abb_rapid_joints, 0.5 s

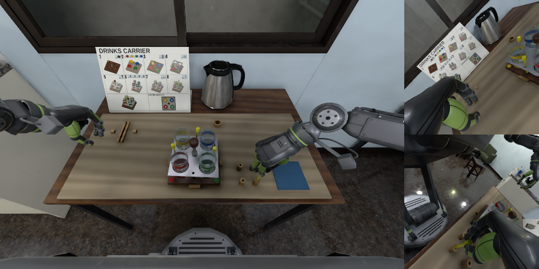R joints 92 69 -105 122 117 -58 -64, 318 -192 125, 0 0 -100, -25 97 0, 6, tips 15 34 124, 24 54 125, 6 56 125, -10 40 58, -21 40 53. L joints 97 91 -90 133 77 -62 31, 381 316 215, 0 0 -100, -97 26 0, 19, tips 15 -30 125, 24 -64 125, 7 -64 126, -10 -40 66, -21 -39 59. Torso joints 383. Base. Head 0 52. Camera 97 0 586, 62 0 -78, 0 -100 0
T_ROB_R: MoveAbsJ [91.9,69.2,-104.8,122.1,117.1,-58.0,-64.3], vmax, fine, tool0;
T_ROB_R: g_MoveTo 5.8;
T_ROB_R: Set_thumb [15.0,34.1,124.4];
T_ROB_R: Set_index [23.8,53.9,125.1];
T_ROB_R: Set_middle [6.1,56.0,125.2];
T_ROB_R: Set_ring [-9.7,40.5,58.2];
T_ROB_R: Set_little [-21.4,40.4,52.8];
T_ROB_L: MoveAbsJ [97.0,91.4,-90.2,132.9,76.8,-62.4,30.6], vmax, fine, tool0;
T_ROB_L: g_MoveTo 18.7;
T_ROB_L: Set_thumb [14.7,-29.9,124.5];
T_ROB_L: Set_index [24.0,-63.7,125.1];
T_ROB_L: Set_middle [6.6,-63.5,125.5];
T_ROB_L: Set_ring [-9.6,-40.1,65.7];
T_ROB_L: Set_little [-21.1,-38.6,59.2];
Set_torso [383.2];
Set_base [0.0,0.0,0.0];
Set_head [0.0,51.6];

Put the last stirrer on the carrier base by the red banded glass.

T_ROB_R: MoveAbsJ [99.1,67.7,-102.1,122.5,123.3,-64.5,-62.0], vmax, fine, tool0;
T_ROB_R: g_MoveTo 0.0;
T_ROB_R: Set_thumb [15.3,41.2,122.5];
T_ROB_R: Set_index [22.9,49.9,123.4];
T_ROB_R: Set_middle [5.8,51.6,123.1];
T_ROB_R: Set_ring [-10.2,42.6,55.6];
T_ROB_R: Set_little [-21.3,41.2,51.4];
T_ROB_L: g_MoveTo 19.1;
T_ROB_L: Set_thumb [14.8,-29.3,124.6];
T_ROB_L: Set_index [24.0,-64.2,125.2];
T_ROB_L: Set_middle [6.6,-63.9,125.5];
T_ROB_L: Set_ring [-9.7,-40.0,65.7];
T_ROB_L: Set_little [-20.9,-38.6,59.2];
